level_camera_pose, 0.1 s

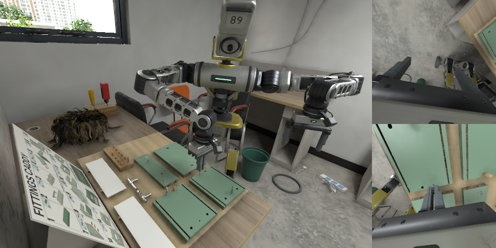R 86 468 592, 0 100 0, -74 0 -67, 5. L 455 342 594, 0 100 0, -97 0 24, 110. Base. Camera 533, 3 43 90, 100 -6 0
R522617398500600500426500433005 L614586398500600500403500524110 B500500500

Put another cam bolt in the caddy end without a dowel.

R522618398500600500426500433000
